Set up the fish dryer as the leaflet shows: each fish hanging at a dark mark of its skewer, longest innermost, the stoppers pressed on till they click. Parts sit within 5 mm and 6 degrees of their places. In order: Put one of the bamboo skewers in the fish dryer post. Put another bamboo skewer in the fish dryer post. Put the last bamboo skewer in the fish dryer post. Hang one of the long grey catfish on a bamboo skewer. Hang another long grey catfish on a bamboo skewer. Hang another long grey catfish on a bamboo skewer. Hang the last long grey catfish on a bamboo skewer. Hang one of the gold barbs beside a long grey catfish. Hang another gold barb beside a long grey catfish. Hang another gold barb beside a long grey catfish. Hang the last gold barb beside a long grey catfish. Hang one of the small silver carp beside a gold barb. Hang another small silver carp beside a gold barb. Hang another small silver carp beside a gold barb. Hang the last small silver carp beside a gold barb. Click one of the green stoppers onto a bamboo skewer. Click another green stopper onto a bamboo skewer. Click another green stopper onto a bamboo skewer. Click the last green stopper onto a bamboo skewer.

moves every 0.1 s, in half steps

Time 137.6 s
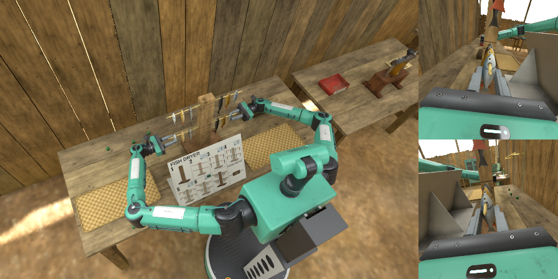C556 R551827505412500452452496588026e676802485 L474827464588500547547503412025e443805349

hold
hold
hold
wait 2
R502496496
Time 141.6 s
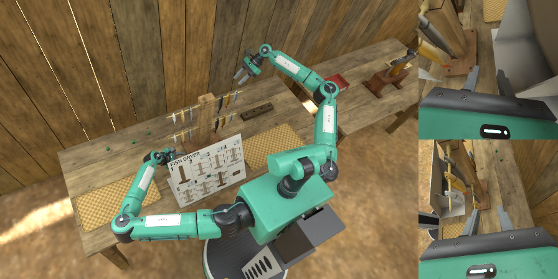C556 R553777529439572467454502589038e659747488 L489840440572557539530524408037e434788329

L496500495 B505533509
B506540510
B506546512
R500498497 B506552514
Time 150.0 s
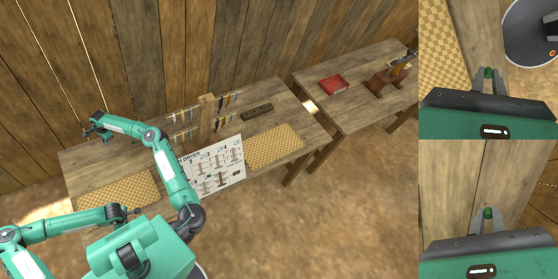C556 R374847463492599493419498559017e456769423 L419854352510599509512508401017e334780311

R524382482486490518500 L438436496519496479500
R529380482483490517500e565450517 L432436495519496479500
R531384482483490517500e564456513 L426438494521496477500e430484373
R534386482484490519500e563460511 L422438492521496477500
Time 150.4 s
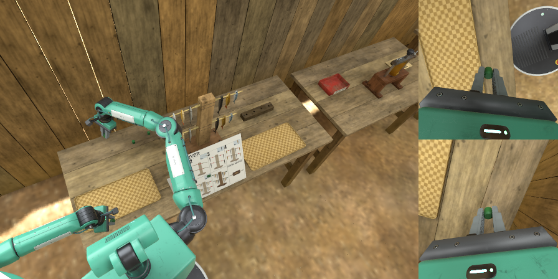C556 R380823460481596481416493554017e471757428 L405841351526594524517520403017e319776287

R540386483485490521500e568470512 L419438490521496475500
R544388485485488521500e566478509 L417438489521498475500
R549390486485488521500e565482507 L415440485521498475500
R551392488484490522500e564484503 L414440484521496475500
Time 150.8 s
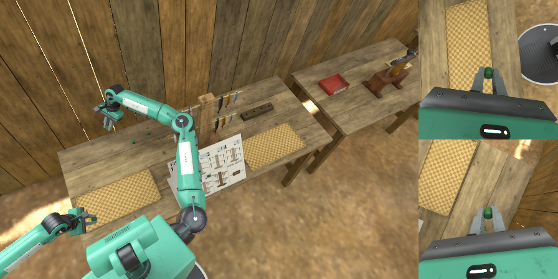C556 R389800458468590470413486548017e487750430 L387828349541583538524531408017e311775256

R555396487485490523500e564488503 L413442482521496475500
R556398489485490523500e560492501 L415442482521496475500
R553410491488490521500 L427448481520498476500
R544430495490492517500 L444458484516498481500
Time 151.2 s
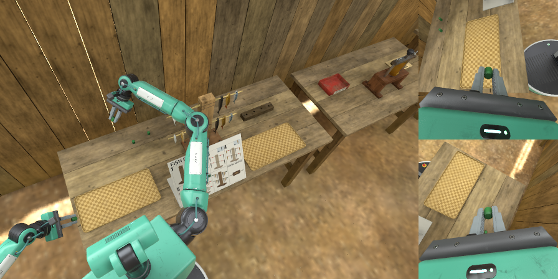C556 R400780456457581459413476544017e502748431 L371817345553568550532539414017e312778231

R525460497 L467476489509498489500
hold
R502498499 L500498500
R502500499
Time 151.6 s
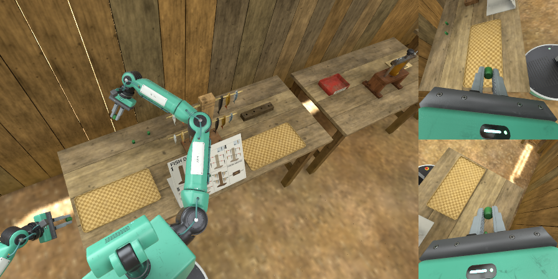C556 R401777456456579457413475543017e504748430 L368815344555565552534540415017e313779226

hold
hold
L503500498
R502500499 L503500498
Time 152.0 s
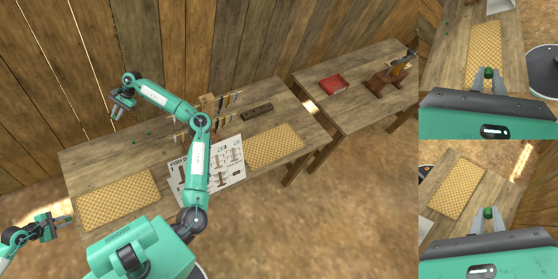C556 R402777456456579457413475543017e505748430 L368815344555565552534540415017e313779226

hold
hold
hold
B500497499
B501489495
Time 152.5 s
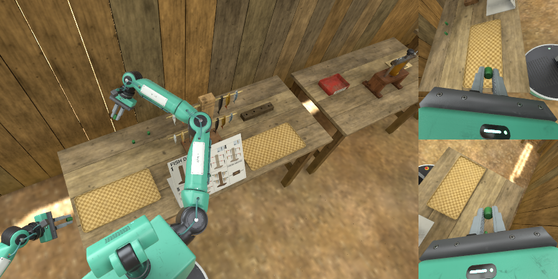C556 R402777456456579457413475544017e505748431 L369815345555565552534540415017e313779226

B502478489
R506500505498500501500 B503466482
B504455477
B504446473
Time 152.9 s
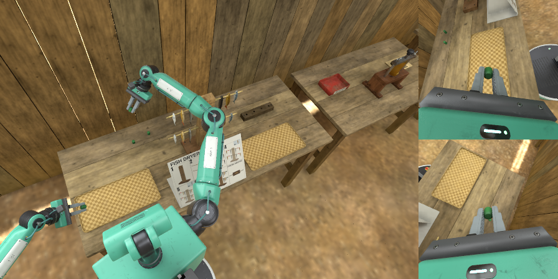C556 R422777472454579459416475548017e520748438 L383815362558565549529540413017e319779244

B505439470
B505434467
B505432465
B504432465
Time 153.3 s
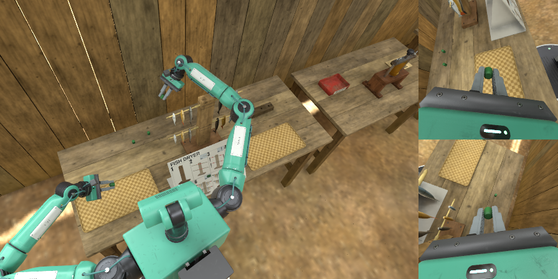C556 R455777492450579464420475555017e553748453 L406815386562565544522540411017e335779277

B504435466
B504438468
B504445471
B504453476
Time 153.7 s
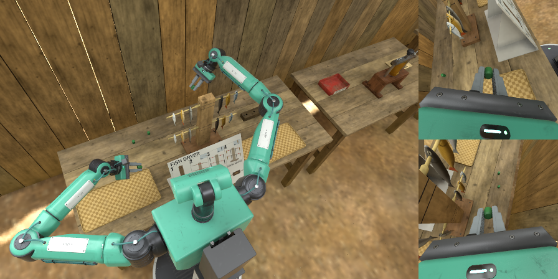C556 R497778514446578469427475563017e587748463 L438815413566565537512539409017e353779308

L496498495 B503464481
B502475487
B501487493
hold
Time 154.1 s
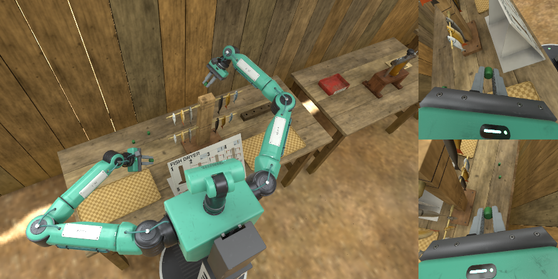C556 R510778519445578470429475565017e602748466 L448815420567565535510539409017e362779321

hold
hold
hold
hold
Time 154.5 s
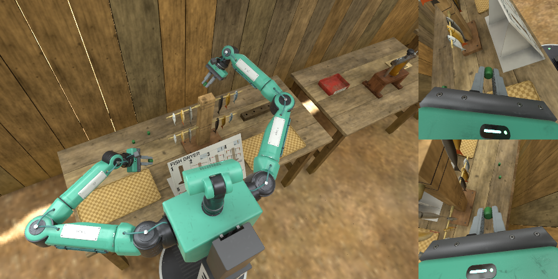C556 R509778519446579470428475565017e602748466 L447815420567565535510540409017e362779321

hold
hold
hold
hold
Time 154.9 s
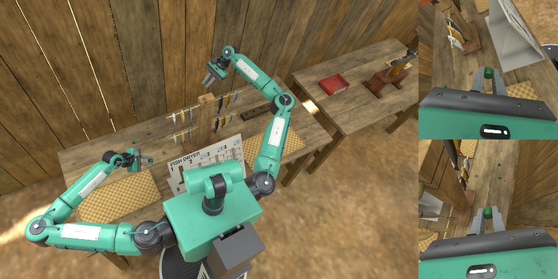C556 R510777519446579470428475565017e602748466 L447815420567565535510540409017e362779321

hold
R526502501495500511500 L507482512504500492500
R554504505491498521500 L511464529508500484500
R580508508487498529500 L516448543511500477500
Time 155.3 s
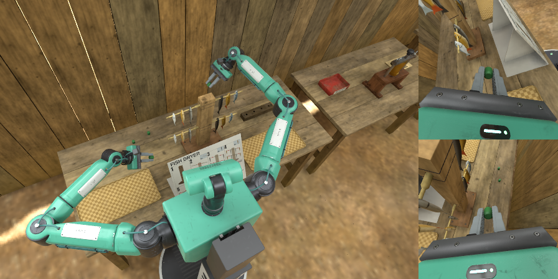C556 R516778520439572467431471566017e606751466 L449810424572559538513542410017e362780323

R591510510486496535500 L521440549513500473500
R598508508486496538500 L519436553514498472500
R598506505484498539500e550544481 L516434553515498469500
R596502499484498536500 L515434551515500469500
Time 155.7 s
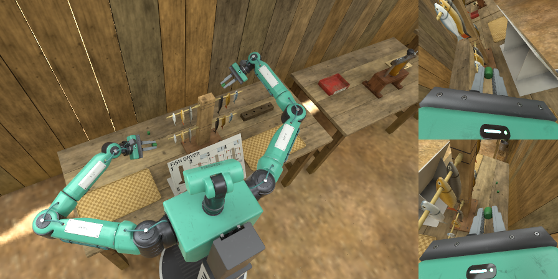C556 R534780522425552460437462568017e619761462 L452799434580542542521546414017e363785329

R592498494486498538500 L517436550515500469500
R589494490486498538500 L517436550514500472500
R589490482486498538500 L515434551514498472500e518534549
R584480473486498538500 L515434551515498469500e521538549
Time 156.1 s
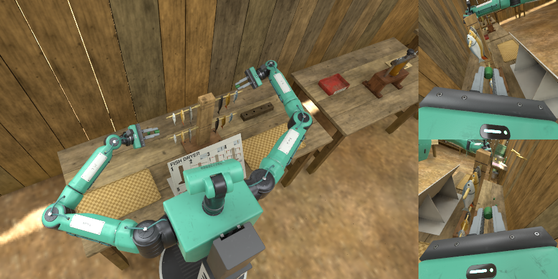C556 R555779520414522455450453573017e628769456 L456784447587517546532550419017e366792339

R577474463486498538500 L514438547513500471500e524540550
R560474464488498531500 L510448537512500476500
R542476469491500521500 L506462525510500483500
R520484480495500511500 L501480512
